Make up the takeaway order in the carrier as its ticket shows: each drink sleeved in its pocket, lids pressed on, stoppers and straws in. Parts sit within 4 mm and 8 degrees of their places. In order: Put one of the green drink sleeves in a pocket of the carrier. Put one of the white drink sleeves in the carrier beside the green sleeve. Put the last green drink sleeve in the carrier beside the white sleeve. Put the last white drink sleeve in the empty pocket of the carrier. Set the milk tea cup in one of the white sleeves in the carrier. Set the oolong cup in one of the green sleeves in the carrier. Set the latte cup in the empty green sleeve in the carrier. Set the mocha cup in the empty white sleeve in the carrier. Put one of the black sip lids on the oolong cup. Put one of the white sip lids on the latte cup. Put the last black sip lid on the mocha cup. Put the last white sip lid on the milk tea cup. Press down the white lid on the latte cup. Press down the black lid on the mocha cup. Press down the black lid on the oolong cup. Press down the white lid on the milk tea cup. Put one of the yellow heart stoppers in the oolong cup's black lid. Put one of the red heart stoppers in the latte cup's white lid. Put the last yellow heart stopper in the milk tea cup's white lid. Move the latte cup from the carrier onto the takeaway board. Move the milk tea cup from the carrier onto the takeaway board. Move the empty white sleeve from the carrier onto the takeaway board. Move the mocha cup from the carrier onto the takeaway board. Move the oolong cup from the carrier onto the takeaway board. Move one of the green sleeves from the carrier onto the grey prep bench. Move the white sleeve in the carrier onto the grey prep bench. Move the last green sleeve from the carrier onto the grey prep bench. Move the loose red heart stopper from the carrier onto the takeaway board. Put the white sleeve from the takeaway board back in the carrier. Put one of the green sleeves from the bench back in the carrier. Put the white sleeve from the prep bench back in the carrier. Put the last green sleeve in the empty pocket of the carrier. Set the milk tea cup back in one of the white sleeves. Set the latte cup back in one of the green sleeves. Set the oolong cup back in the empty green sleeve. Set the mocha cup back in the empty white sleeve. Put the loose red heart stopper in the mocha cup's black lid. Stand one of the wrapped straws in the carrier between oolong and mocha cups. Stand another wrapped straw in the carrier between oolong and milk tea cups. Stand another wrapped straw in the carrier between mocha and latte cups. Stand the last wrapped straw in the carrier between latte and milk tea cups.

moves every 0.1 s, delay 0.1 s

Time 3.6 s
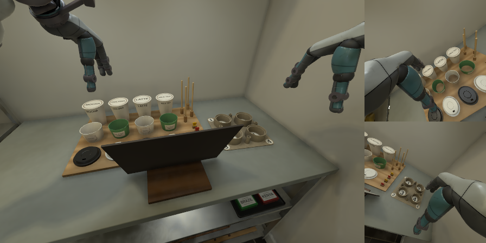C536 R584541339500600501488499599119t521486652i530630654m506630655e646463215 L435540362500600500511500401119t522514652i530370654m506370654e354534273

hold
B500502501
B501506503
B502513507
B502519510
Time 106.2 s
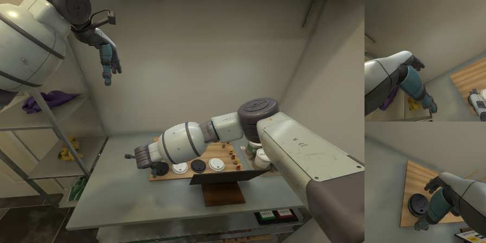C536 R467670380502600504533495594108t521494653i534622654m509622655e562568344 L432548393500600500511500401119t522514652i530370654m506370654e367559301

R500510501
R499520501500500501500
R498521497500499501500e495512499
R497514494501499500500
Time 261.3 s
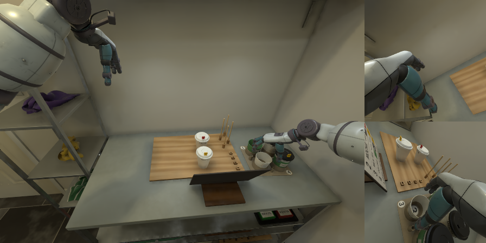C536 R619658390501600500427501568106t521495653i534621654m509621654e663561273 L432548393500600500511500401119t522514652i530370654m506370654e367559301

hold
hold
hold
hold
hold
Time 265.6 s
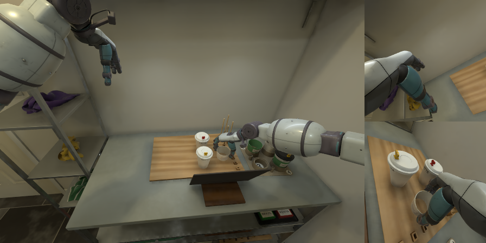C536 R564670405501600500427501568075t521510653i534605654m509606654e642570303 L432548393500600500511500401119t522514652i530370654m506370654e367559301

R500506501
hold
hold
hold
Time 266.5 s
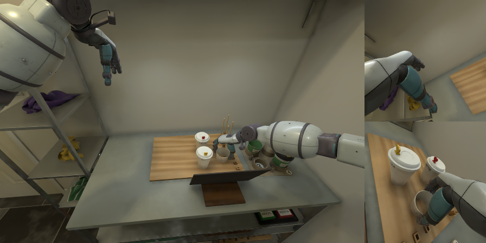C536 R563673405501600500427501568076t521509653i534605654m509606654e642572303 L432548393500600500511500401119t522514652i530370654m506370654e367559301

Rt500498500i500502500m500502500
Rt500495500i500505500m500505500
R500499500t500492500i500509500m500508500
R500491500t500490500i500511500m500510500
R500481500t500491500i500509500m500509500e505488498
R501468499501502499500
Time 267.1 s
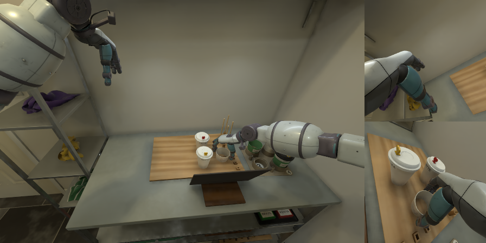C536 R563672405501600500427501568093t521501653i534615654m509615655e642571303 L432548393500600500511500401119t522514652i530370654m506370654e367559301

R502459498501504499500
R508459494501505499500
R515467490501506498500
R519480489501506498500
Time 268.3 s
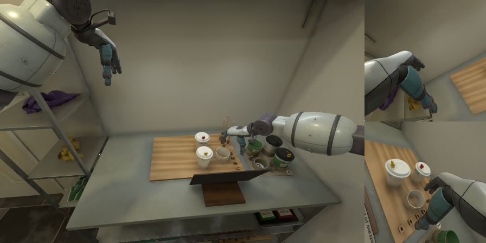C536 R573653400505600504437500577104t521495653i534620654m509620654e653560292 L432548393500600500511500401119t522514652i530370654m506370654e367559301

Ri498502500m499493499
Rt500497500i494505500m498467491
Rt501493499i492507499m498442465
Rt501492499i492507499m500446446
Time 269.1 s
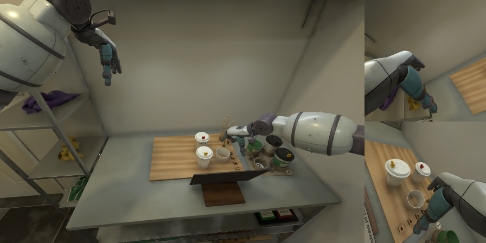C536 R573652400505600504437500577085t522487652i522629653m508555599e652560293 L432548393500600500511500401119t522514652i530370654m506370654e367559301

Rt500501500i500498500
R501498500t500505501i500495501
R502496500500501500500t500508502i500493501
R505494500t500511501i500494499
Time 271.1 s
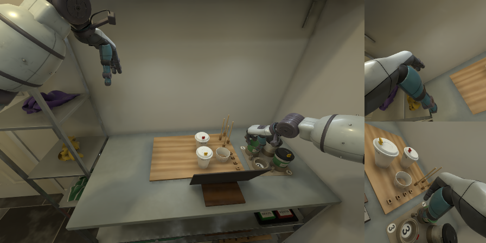C536 R601647397515598512444498583015t521532653i523580655m508555593e662557276 L432548393500600500511500401119t522514652i530370654m506370654e367559301

R521499498502502498500t500501500i500500501m501500500e504495491
R520499498502502498500t499502501m500500501
R519498499502502498500t500501500i500503500m500500501
R520501497501501498500t500501500i500503500m500500501
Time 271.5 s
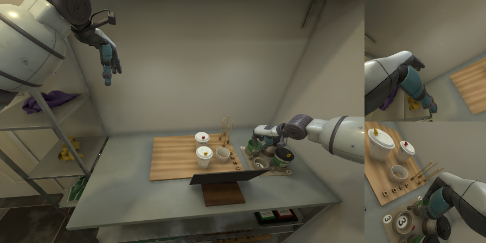C536 R610646397518597515446497584009t522536653i524576655m509554592e664555272 L432548394500600500511500401119t522514652i530370654m506370654e367559301

R520500498502501498500
R518500498502502498500
R516501498501502498500
R514502499501501498500
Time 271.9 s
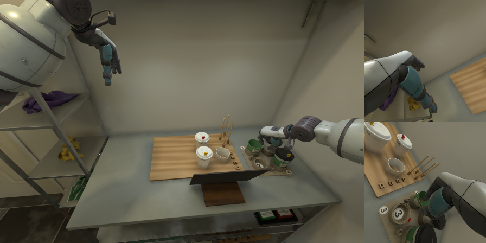C536 R619646396521596517448496585009t522537653i524579655m509555593e666555268 L432548394500600500511500401119t522514652i530370654m506370654e367559301

R512503499502501499500
R510504499501501499500
R509505499501501499500
R506506499
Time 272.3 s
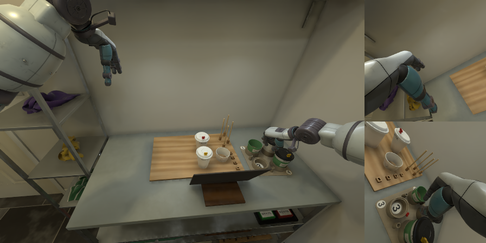C536 R624647395523596518450496586009t522537653i524579655m509555593e667555265 L432548394500600500511500401119t522514652i530370654m506370654e367559301

R503507499
R501505500
R500503501
R500502500
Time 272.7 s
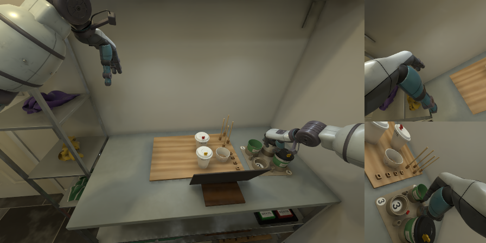C536 R626650395524595519450495586009t522537653i524579655m509555593e667555265 L432548394500600500511500401119t522514652i530370654m506370654e367559301

R500501500
hold
hold
hold
R500510500
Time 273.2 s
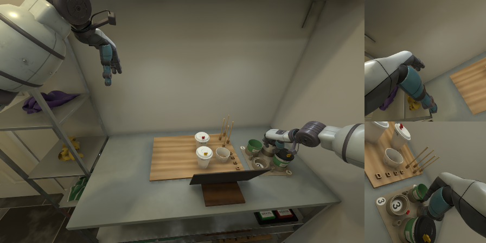C536 R626650395524595519450495586009t522537653i524579655m509555593e666555265 L432548394500600500511500401119t522514652i530370654m506370654e367559301

R500521499500500499500
R500529499
R501530501
R504527501
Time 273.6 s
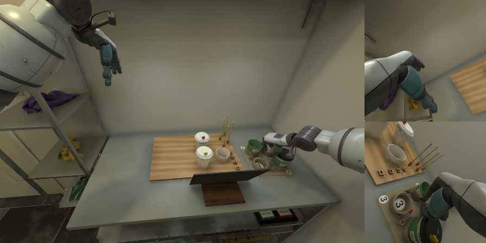C536 R626658395524595519450496586009t522537653i524579655m509555593e665558268 L432548394500600500511500401119t522514652i530370654m506370654e367559301

R504523500e496504510
R505519500500500500500
R504514501
R503509501
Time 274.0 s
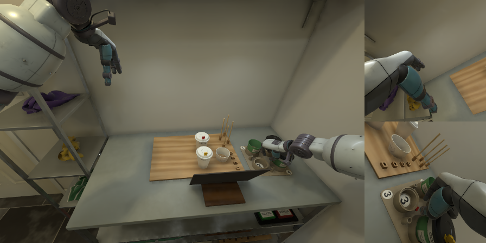C536 R628669395524595518450496586009t522537653i524579655m509555593e664560271 L432548393500600500511500401119t522514652i530370654m506370654e367559301

hold
hold
hold
hold
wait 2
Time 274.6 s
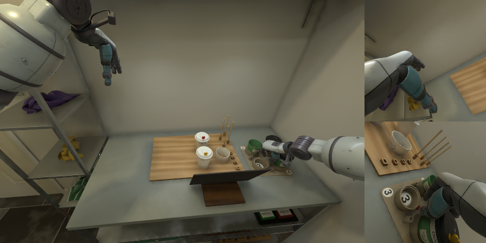C536 R629671395524595518450496587009t522537653i524579655m509555593e663561272 L432548393500600500511500401119t522514652i530370654m506370654e367559301

R501503501
R501507502
R502509502
R502509502
R502509501
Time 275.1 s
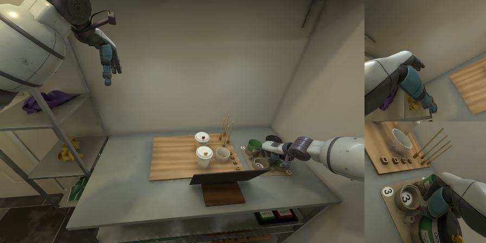C536 R629673396524595518450496586009t522537653i524579655m509555593e663562273 L432548393500600500511500401119t522514652i530370654m506370654e367559301

R501509500
R501508500
R501508501
R501507501
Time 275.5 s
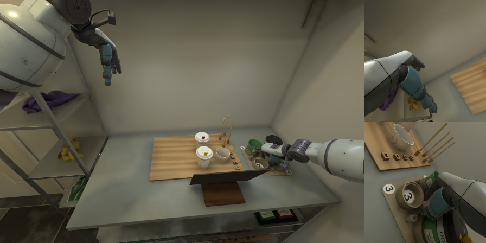C536 R630677396524595518450496586009t522537653i524579655m509555593e662563275 L432548393500600500511500401119t522514652i530370654m506370654e367559301

R500506500
R500503500
hold
hold
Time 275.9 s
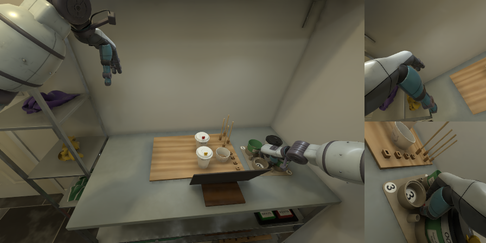C536 R630680396524595518450496587009t522537653i524579655m509555593e661564275 L432548393500600500511500401119t522514652i530370654m506370654e367559301

hold
R501502501500501500500
R501504502
R501505502
R500505501
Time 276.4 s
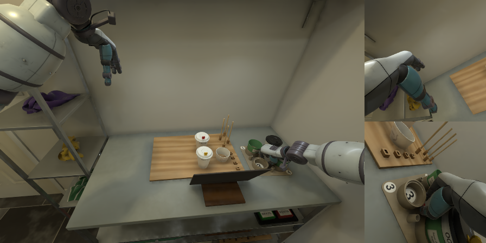C536 R630680397524595518451496587009t522537653i524579655m509555593e661565276 L432548393500600500511500401119t522514652i530370654m506370654e367559301

hold
hold
Rt500500501
Rt500499501
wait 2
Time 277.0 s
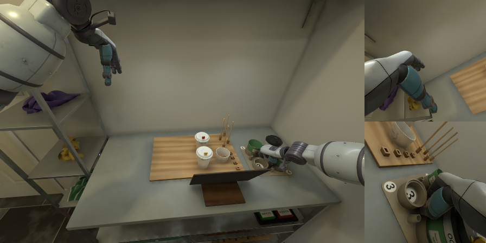C536 R630681397525595518451496587009t521537653i524579655m509555593e661565277 L432548393500600500511500401119t522514652i530370654m506370654e367559301

Rt501502500i500499500
Rt501505500i500496500
R501501500t501506500
Rt500506500i500495500
R500501501t500506499i500495500
Rt500501499i500497500
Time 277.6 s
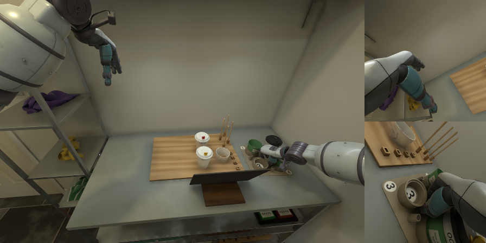C536 R630681397525595518451496587003t521541654i524575655m509555593e661565277 L432548393500600500511500401119t522514652i530370654m506370654e367559301

Rt501504499i500497499m500500499
Rt502508498i501494498m500499496
Rt502509498
Rt502509498i501494498m500500496
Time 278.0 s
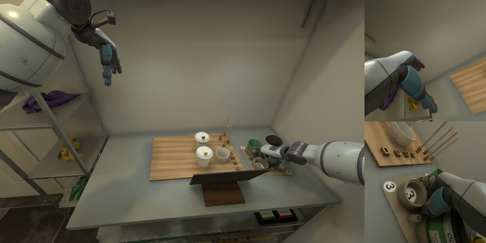C536 R630681397525595518451496587000t521543653i524573655m509554591e661565277 L432548393500600500511500401119t522514652i530370654m506370654e367559301

Rm500500496
Rm500500496
Rt502506499m500500496
hold
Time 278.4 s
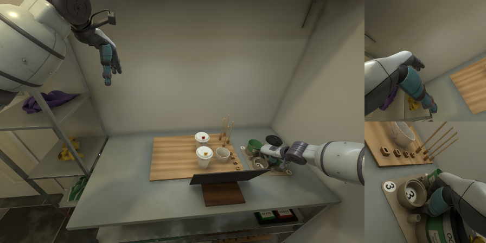C536 R630681397525595518451496587000t520544653i524573655m509554586e661565277 L432548393500600500511500401119t522514652i530370654m506370654e367559301

Ri501495499m500500496
hold
hold
hold
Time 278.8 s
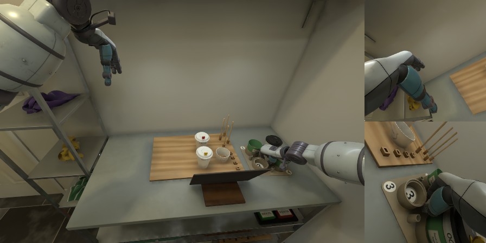C536 R630681397525595518451496587000t520544653i524573655m509554582e661565277 L432548393500600500511500401119t522514652i530370654m506370654e367559301

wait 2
R500500499
R499497499500499501500
R499495499
R500493499t501505498i500495498m500501500
R500491499t500501500i500499500m500501501
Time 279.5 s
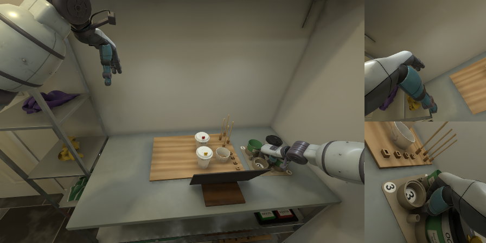C536 R630680397524595518450496586000t521548653i525570654m509554582e661564276 L432548393500600500511500401119t522514652i530370654m506370654e367559301

R499490499t500499500m500501502
R498490499t500500501m500500502
R498490499t500502500i500498500
R498489499t500503499i500497499m500500499
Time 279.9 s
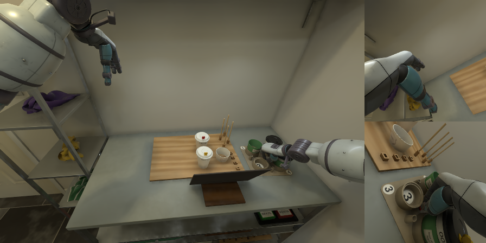C536 R630676397524595519450496587000t522549652i525569654m509555583e662563274 L432548393500600500511500401119t522514652i530370654m506370654e367559301

R498488499t500504499i500496499m500500498
R497486498t500504499i501495499m500501497
R497485498t500500501i500500501m499499511
R496483498t500501501i500498501
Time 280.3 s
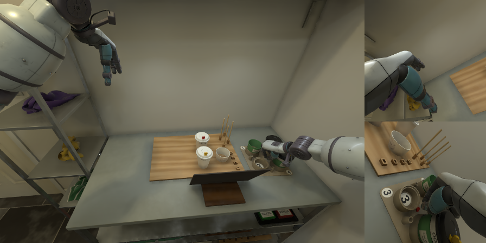C536 R628670396524595518450496586000t522551652i525567654m509555582e663561272 L432548393500600500511500401119t522514652i530370654m506370654e367559301

R495483498t500499500i500499500
R498489499t501505498i501495498m500501501
Rt501509497i502492497m501499496
Rt500505499i500496499m501499496
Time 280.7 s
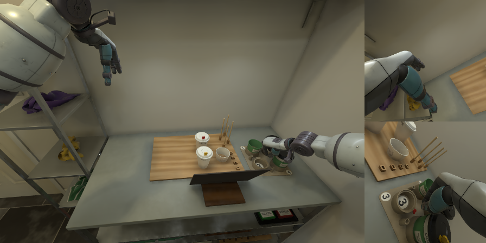C536 R627664395524595519450496586000t521549653i525567655m508554593e665559270 L432548393500600500511500401119t522514652i530370654m506370654e367559301

R500500500m500500496
Ri500496499m500500496
hold
Ri501497499m500501498
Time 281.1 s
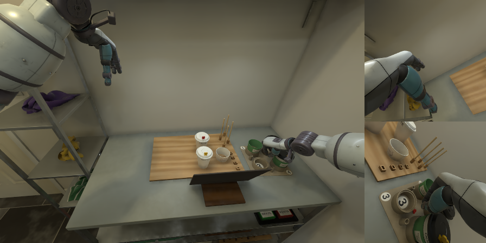C536 R627664395524595518450496586000t521550653i525567655m509554587e665559269 L432548393500600500511500401119t522514652i530370654m506370654e367559301

Rt501503499
R500501501500501500500
R501502501500504501500t500499500i500501500m500500502
R502503500500508503500t500492500i499508500m500500505
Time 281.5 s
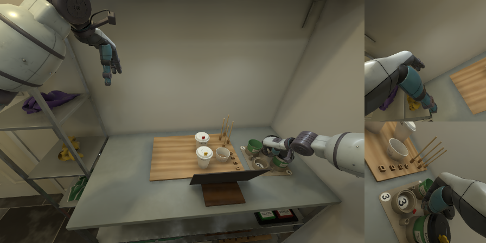C536 R627664395524595518451496587000t521550653i525567655m509555585e665559269 L432548393500600500511500401119t522514652i530370654m506370654e367559301

R503504500501510503500t500487500i498512500m500500507
R503504501501510503500t500488500
R503504501501510503500
R503505500500510503500
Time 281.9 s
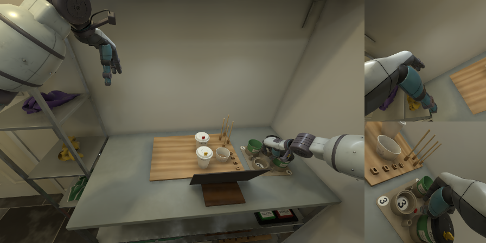C536 R628666395521596516465493593008t521538653i523578655m509554592e665560269 L432548393500600500511500401119t522514652i530370654m506370654e367559301

R503507501500506502500
R503511501
R503511500
R502509500
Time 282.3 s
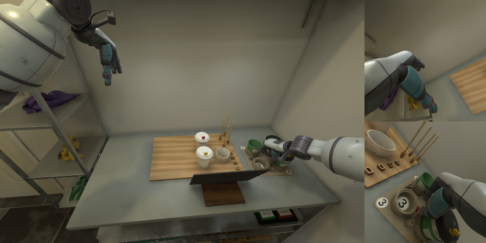C536 R629669396520597514472492596010t521537653i523579655m509555593e664562270 L432548393500600500511500401119t522514652i530370654m506370654e367559301

R501505500
Rt500501500
hold
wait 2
R501504501
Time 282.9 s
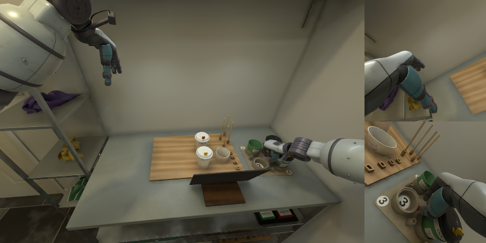C536 R630671396520597514472492596009t521537653i523579655m509555593e664563271 L432548393500600500511500401119t522514652i530370654m506370654e367559301

R503508501
R503510500
R502509500
R501508501
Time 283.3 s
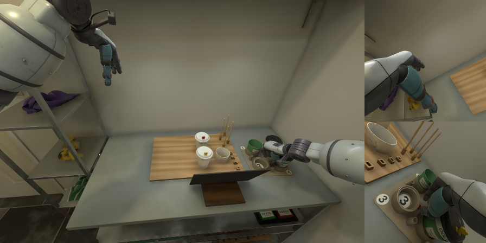C536 R631674396520597514472492596009t521537653i523579655m509555593e663564271 L432548393500600500511500401119t522514652i530370654m506370654e367559301

R502509501
R502509502
R501509502
R501508502
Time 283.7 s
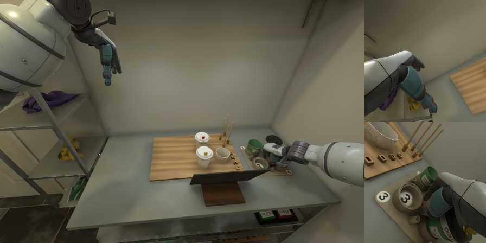C536 R631678396520597514472492596009t521537653i523579655m509555593e662566273 L432548393500600500511500401119t522514652i530370654m506370654e367559301

R501507501
R500506501
R500505501
R500504500
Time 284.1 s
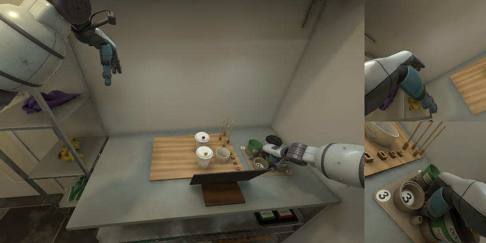C536 R632681397520597514472492596009t522538653i523579655m509555593e661568274 L432548393500600500511500401119t522514652i530370654m506370654e367559301

R501505500t500499500
hold
hold
hold
hold
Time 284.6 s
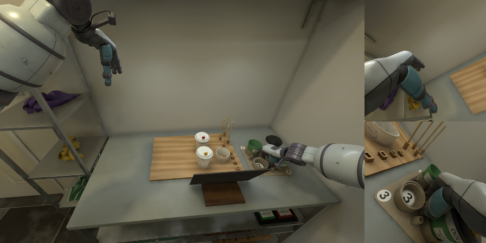C536 R632681397520597514472492596009t521538653i523579655m509555593e661568275 L432548394500600500511500401119t522514652i530370654m506370654e368559301

R501503500t501500501i500498500
R501502500t501503501i501495500
R502501501t501503501
Rt501505500i501495500
R501502501t500506500i500494500
